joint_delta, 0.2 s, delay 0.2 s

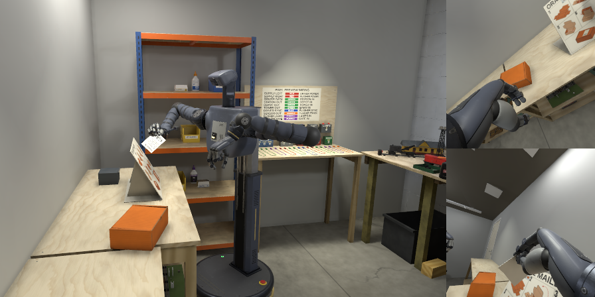R joints 44 102 -74 137 62 41 33, 387 -205 310, 43 84 -33, 49 8 87, 0, tips 14 45 121, 23 50 124, 5 54 123, -10 43 56, -22 42 51. L joints 102 99 -87 132 93 -66 10, 390 343 248, 0 0 -100, -91 42 0, 24, tips 15 -27 125, 23 -66 126, 6 -67 126, -9 -40 66, -21 -39 60. Torso joints 728. Base. Camera 1260 1438 607, -62 -76 -20, -78 63 1

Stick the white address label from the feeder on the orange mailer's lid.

R500500500501502499498500t509531481i495479488m500485491r500499501l501500501 L500501500500501500499499t500500500i500500500m500501500r500500500l500500500 B500500630
